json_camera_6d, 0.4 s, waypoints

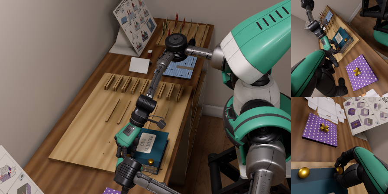R -63 229 1448, 0 79 61, -73 42 -54, 14, tips 14 33 124, 24 61 124, 6 63 125, -10 42 56, -22 42 51. L -57 274 1147, -28 71 64, -28 58 -77, 18, tips 17 -23 107, 17 -70 108, 6 -44 74, -10 -40 66, -21 -39 59. Base. Camera 1923, 0 -80 -60
{"right": {"position": [-0.063, 0.229, 1.448], "rotation": [0.686, 0.444, -0.577, -0.728, 0.418, -0.543], "gripper": 0.014, "thumb": [0.014, 0.033, 0.124], "index": [0.024, 0.061, 0.124], "middle": [0.006, 0.063, 0.125], "ring": [-0.010, 0.042, 0.056], "little": [-0.022, 0.042, 0.051]}, "left": {"position": [-0.057, 0.274, 1.147], "rotation": [0.916, 0.399, -0.037, -0.282, 0.576, -0.768], "gripper": 0.018, "thumb": [0.017, -0.023, 0.107], "index": [0.017, -0.070, 0.108], "middle": [0.006, -0.044, 0.074], "ring": [-0.010, -0.040, 0.066], "little": [-0.021, -0.039, 0.059]}, "base": [0.000, 0.000, 0.000]}

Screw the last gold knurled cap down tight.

{"right": {"position": [-0.065, 0.229, 1.446], "rotation": [-0.043, 0.609, -0.792, -0.999, -0.027, 0.034], "gripper": 0.000, "thumb": [0.016, 0.044, 0.121], "index": [0.023, 0.058, 0.124], "middle": [0.006, 0.057, 0.123], "ring": [-0.010, 0.042, 0.056], "little": [-0.022, 0.042, 0.051]}, "left": {"position": [-0.056, 0.274, 1.146], "rotation": [0.916, 0.400, -0.036, -0.281, 0.575, -0.768], "gripper": 0.018, "thumb": [0.017, -0.024, 0.107], "index": [0.017, -0.070, 0.108], "middle": [0.006, -0.043, 0.074], "ring": [-0.010, -0.041, 0.065], "little": [-0.022, -0.039, 0.059]}, "base": [0.000, 0.000, 0.000]}
